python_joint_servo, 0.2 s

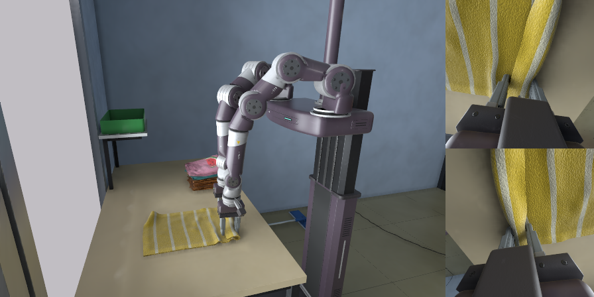R joints -24 84 27 71 1 -4 -63, 363 -56 18, 3 1 -100, 100 -8 3, 28. L joints -16 75 50 48 2 4 -80, 387 97 17, 4 -1 -100, -100 7 -4, 45. Torso joints 961. Base. Camera 665 966 639, -26 -92 -30, -96 28 0
right.servo_j([-0.414, 1.464, 0.466, 1.240, 0.024, -0.062, -1.105])
right.gripper.move(0.028)
left.servo_j([-0.275, 1.309, 0.873, 0.846, 0.028, 0.071, -1.397])
left.gripper.move(0.045)
torso.move(0.961)
base.move(0.000, 0.000, 0.000)

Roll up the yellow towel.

left.servo_j([-0.275, 1.308, 0.873, 0.846, 0.032, 0.072, -1.403])
left.gripper.move(0.042)
